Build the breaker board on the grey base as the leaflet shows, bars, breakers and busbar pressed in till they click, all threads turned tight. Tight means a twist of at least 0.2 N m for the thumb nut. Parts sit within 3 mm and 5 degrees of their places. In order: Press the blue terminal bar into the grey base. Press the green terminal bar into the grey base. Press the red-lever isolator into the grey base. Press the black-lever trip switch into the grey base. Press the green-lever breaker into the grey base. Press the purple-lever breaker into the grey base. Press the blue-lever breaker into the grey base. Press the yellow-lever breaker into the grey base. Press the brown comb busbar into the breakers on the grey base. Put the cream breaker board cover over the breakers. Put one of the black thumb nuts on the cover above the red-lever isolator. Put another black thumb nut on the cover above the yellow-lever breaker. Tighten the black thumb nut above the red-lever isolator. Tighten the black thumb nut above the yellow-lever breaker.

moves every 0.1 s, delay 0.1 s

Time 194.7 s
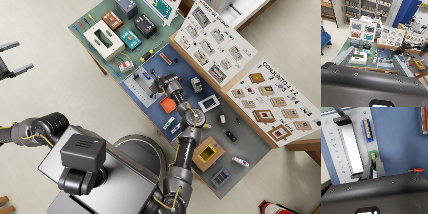C578 R491823354484594530575492566011e533738283 L361705350578529556558500419110e306731267

R500506500
hold
hold
hold
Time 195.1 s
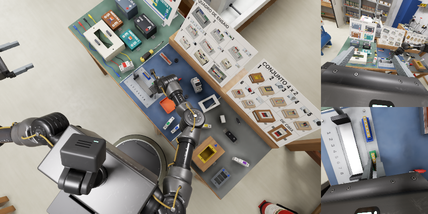C578 R491824354484594530575491566011e532739283 L361705350578529556558500419110e306731267

R500505499
R500509499
R500512499
R501515499
R501515499
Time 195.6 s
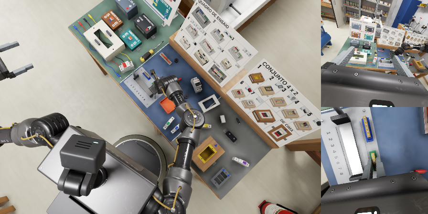C578 R491825354484594531575491566011e532739283 L361705349578529556558500419110e306731267

R501514499
R501509499
R501503499
R501499499
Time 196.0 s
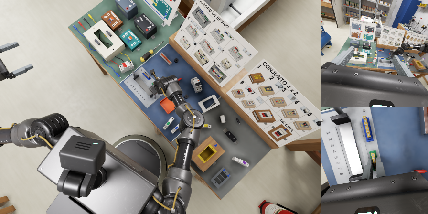C578 R491825354484594531575491566011e532739283 L361705349578529556558500419110e306731267

R501497499
R501496499
hold
hold
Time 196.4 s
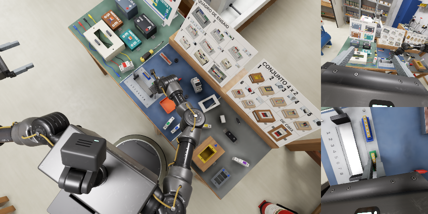C578 R491825354483594531575492566011e532739283 L361705350578529556558500419110e306731267

hold
R501496499500500499513
hold
hold
hold
